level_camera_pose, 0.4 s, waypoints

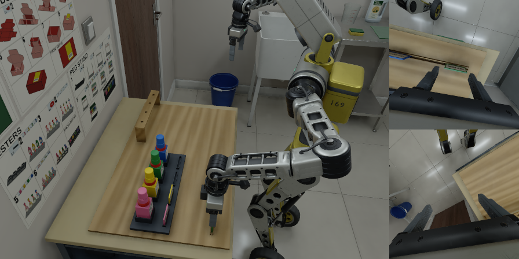R 201 604 1272, 0 100 0, -43 0 -90, 110. L 79 827 580, 0 100 0, -13 0 -99, 70. Base. Camera 899, 1 64 77, 100 -2 0
R550651568500600500457500410110 L520707395500600500487500401070 B500500500

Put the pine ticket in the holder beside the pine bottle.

L520715394500600500487500401070
